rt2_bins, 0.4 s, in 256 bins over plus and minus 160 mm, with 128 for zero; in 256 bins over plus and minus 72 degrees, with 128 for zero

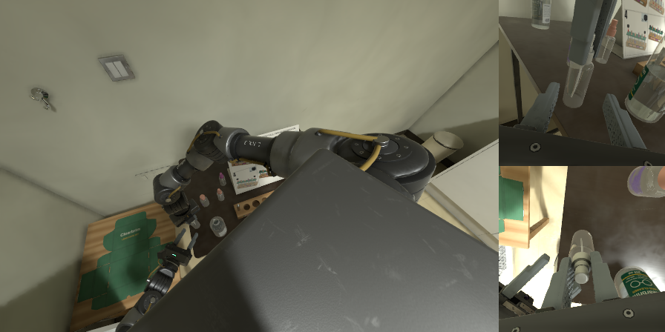R 463 -29 91, 0 0 -100, -1 -100 0, 21. L 433 14 54, 46 -86 -22, -88 -48 0, 53. Base. Head -44 54. Camera 102 -51 863, 42 -41 -81, -70 -72 0

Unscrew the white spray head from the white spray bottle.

0 128 128 144 128 128 69 226 128 128 128 128 128 128 132 128 128 128 128 128
